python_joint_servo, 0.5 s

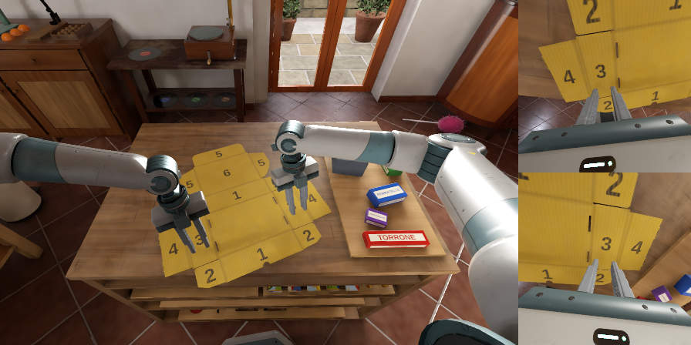R joints 66 35 -84 102 77 -99 54, 518 -196 46, -21 -14 -97, 24 -97 9, 30. L joints 87 33 -117 116 89 -59 93, 439 114 46, -22 -14 -97, 24 -97 9, 30. Torso joints 764. Base. Head -9 49. Camera 134 -12 687, 65 -10 -75, -15 -99 0
right.servo_j([1.151, 0.607, -1.467, 1.785, 1.346, -1.719, 0.946])
right.gripper.move(0.030)
left.servo_j([1.518, 0.583, -2.044, 2.025, 1.554, -1.030, 1.623])
left.gripper.move(0.030)
torso.move(0.764)
base.move(0.000, 0.000, 0.000)
head.move(-0.150, 0.851)

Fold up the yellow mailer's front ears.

right.servo_j([1.122, 0.600, -1.479, 1.762, 1.315, -1.693, 0.933])
left.servo_j([1.479, 0.570, -2.054, 1.990, 1.524, -1.012, 1.614])
head.move(-0.152, 0.850)
